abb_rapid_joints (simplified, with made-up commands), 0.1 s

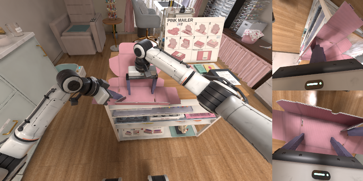R joints 67 6 -60 62 56 -101 46, 557 -54 715, 1 0 -100, -1 100 0, 120. L joints 32 27 -33 112 51 -82 -8, 501 61 743, 35 -50 -79, 82 57 0, 0. Torso joints 215. Base. Head -3 48. Camera 147 -4 1182, 67 -4 -74, -5 -100 0
T_ROB_R: MoveAbsJ [66.6,6.0,-59.6,62.1,55.7,-100.9,45.8], v10, fine, tool0;
T_ROB_R: g_MoveTo 119.8;
T_ROB_L: MoveAbsJ [32.4,27.2,-33.4,111.6,51.0,-82.2,-8.4], v10, fine, tool0;
T_ROB_L: g_MoveTo 0.0;
Set_torso [214.6];
Set_base [0.0,0.0,0.0];
Set_head [-3.0,48.0];

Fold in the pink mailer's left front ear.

T_ROB_R: MoveAbsJ [65.9,6.2,-59.9,61.8,55.6,-100.1,45.3], v50, fine, tool0;
T_ROB_L: MoveAbsJ [32.5,27.1,-33.4,111.4,51.2,-82.2,-8.4], v20, fine, tool0;
T_ROB_L: g_MoveTo 0.5;
Set_base [0.1,0.0,0.0];
